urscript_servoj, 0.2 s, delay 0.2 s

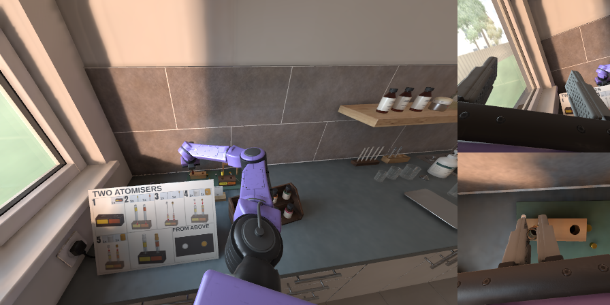R joints 99 89 71 78 48 73 36, 471 -714 81, 24 -41 -88, -86 -51 0, 15. L joints 157 91 76 138 119 24 -29, 344 143 593, 53 -82 23, -66 -56 -50, 94. Torso joints 821. Base. Head -75 33. Camera 74 -86 648, 22 -81 -54, -96 -26 0
servoj([1.7289, 1.5559, 1.2306, 1.3612, 0.8457, 1.2763, 0.6219]) # right
rq_move(215) # right
servoj([2.7405, 1.5943, 1.3301, 2.4062, 2.0760, 0.4196, -0.5140]) # left
rq_move(0) # left
set_torso([0.821])
set_base([0.000, 0.000, 0.0000])
set_head([-1.3041, 0.5718])

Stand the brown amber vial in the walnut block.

servoj([1.8374, 1.5960, 1.3195, 1.4031, 0.7437, 1.5003, 0.4677]) # right
rq_move(231) # right
servoj([2.7412, 1.5969, 1.3307, 2.4069, 2.0776, 0.4215, -0.5162]) # left
set_base([0.000, 0.000, -0.0003])
